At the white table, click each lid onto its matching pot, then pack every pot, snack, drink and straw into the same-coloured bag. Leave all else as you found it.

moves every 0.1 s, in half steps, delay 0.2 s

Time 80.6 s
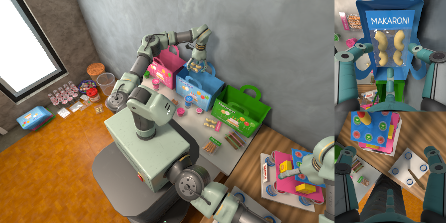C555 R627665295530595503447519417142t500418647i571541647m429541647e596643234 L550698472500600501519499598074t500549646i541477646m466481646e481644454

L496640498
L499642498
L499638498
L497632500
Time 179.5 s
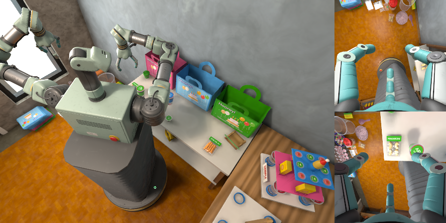C555 R437698480495599513530514406099t500442647i550529647m450529647e506650449 L336666475487595528545481587071t500544646i538478647m462478646e299641415

R481630487488498495500
R482618489489500496500
R485602489490500495500
R488580492493500498500
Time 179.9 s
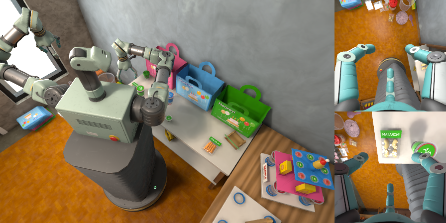C555 R434721478498600505531505405099t500442647i550529647m450529647e501665450 L336666475487595528545481587071t500544646i538478647m462478646e299641415

R491560492496500498500
R496536495497500500500
R499518496
hold
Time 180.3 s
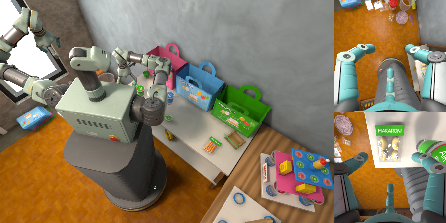C555 R431735477500600501531501405099t500442647i550529647m450529647e497675449 L336666475487595528545481587071t500544646i538478647m462478646e299641415

hold
hold
R500526497
R499556496
R499582496500502500500
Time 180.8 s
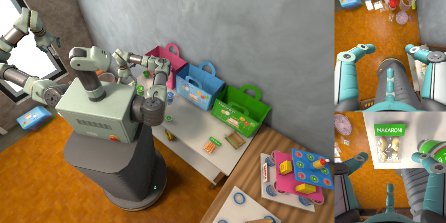C555 R431736477500600500531500405099t500442647i550529647m450529647e496677449 L336666475487595528545481587071t500544646i538478647m462478646e299641415

R500584497
R500572497
R500552497t500505500i497498500m503498500e489540488
R503530497t500512500i490494500m510494500e492528491
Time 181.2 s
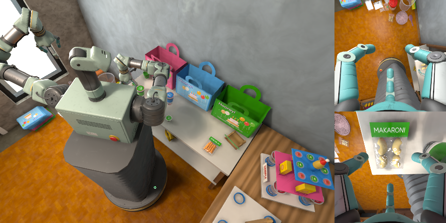C555 R431747477500600500530500405099t500442647i550529647m450529647e495683447 L336666475487595528545481587071t500544646i538478647m462478646e299641415

R502514499
Rt500508500i491495500m509495500
Rt500498500i497497500m501500500
Rt500500499i493495499m502499499 L500498497
